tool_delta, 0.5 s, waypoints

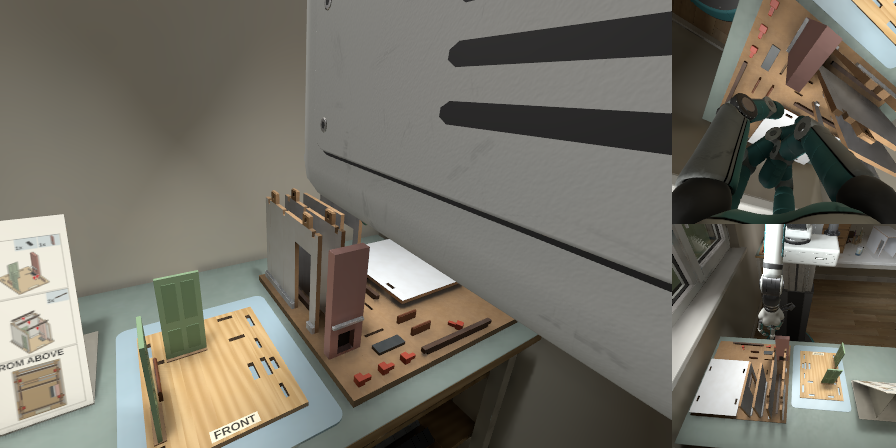R 80 198 535, 7 100 3, -18 -2 98, 20, tips 0 -14 145, -20 7 92, 12 16 147, -12 17 147, 14 4 119. Base. Camera 469, 2 36 93, 100 -5 0

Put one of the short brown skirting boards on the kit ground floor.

R389512582502508463501t500500499i500499502m501500500r500500500l502500497 B500500500
